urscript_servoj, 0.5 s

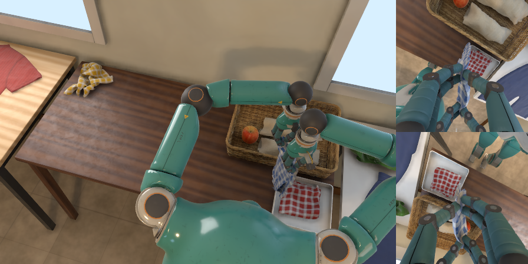R joints 105 63 -61 124 112 -99 -30, 338 -129 1083, -1 -2 -100, -46 89 -2, 0, tips 0 -11 146, 12 6 147, -12 4 147. L joints 119 26 -75 78 -72 93 15, 432 -84 1082, -1 -2 -100, 44 -90 1, 0, tips 0 9 146, 12 -6 147, -12 -6 147. Torso joints 468. Base. Camera -289 40 2050, 56 14 -81, 26 -96 2
servoj([1.8299, 1.1000, -1.0619, 2.1673, 1.9574, -1.7203, -0.5238]) # right
rq_move(255) # right
set_thumb([0.000, -0.011, 0.146]) # right
set_index([0.012, 0.006, 0.147]) # right
set_middle([-0.012, 0.004, 0.147]) # right
servoj([2.0786, 0.4520, -1.3101, 1.3678, -1.2500, 1.6186, 0.2617]) # left
rq_move(255) # left
set_thumb([0.000, 0.009, 0.146]) # left
set_index([0.012, -0.006, 0.147]) # left
set_middle([-0.012, -0.006, 0.147]) # left
set_torso([0.468])
set_base([0.000, 0.000, 0.0000])

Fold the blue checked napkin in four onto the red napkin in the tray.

servoj([1.8713, 1.0109, -1.1342, 2.1588, 1.9273, -1.6480, -0.2206]) # right
rq_move(254) # right
set_thumb([0.000, -0.002, 0.142]) # right
set_index([0.012, 0.000, 0.144]) # right
set_middle([-0.012, -0.002, 0.145]) # right
servoj([2.0433, 0.4598, -1.3050, 1.3797, -1.2868, 1.6238, 0.0133]) # left
set_thumb([0.000, 0.000, 0.143]) # left
set_index([0.012, 0.001, 0.145]) # left
set_middle([-0.012, 0.001, 0.145]) # left
set_base([0.000, 0.000, -0.0001])
